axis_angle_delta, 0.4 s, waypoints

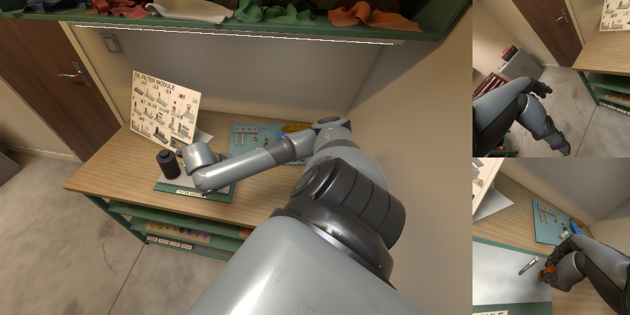R 411 -323 83, 0 0 -100, 11 -99 0, 10, tips 17 32 123, 24 57 124, 6 59 124, -14 43 56. L 542 272 254, 0 0 -100, -100 0 0, 96, tips 17 13 122, 29 -106 123, 6 -107 125, -18 -107 121. Base. Head -48 48. Camera 103 -59 623, 45 -50 -74, -74 -67 0

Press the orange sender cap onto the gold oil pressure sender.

right position: 0.0 -0.1 -1.2; rotation: -0.43 -0.89 0.16 0.2; gripper: 0.0; thumb: 0.2 2.4 -0.9; index: -0.1 -1.1 -0.4; middle: 0.0 -1.4 -0.6; ring: 0.0 -0.1 0.1
base: 0.0 0.0 0.0
